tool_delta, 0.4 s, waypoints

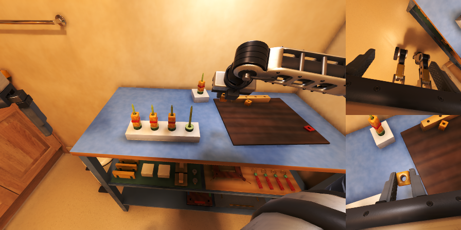R 186 263 418, 11 79 61, 98 0 -18, 25. L -310 198 160, 0 100 0, 90 0 44, 110. Camera 1252, 0 65 76, 100 0 0

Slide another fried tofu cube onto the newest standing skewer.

R458390451509500488499 L500500500
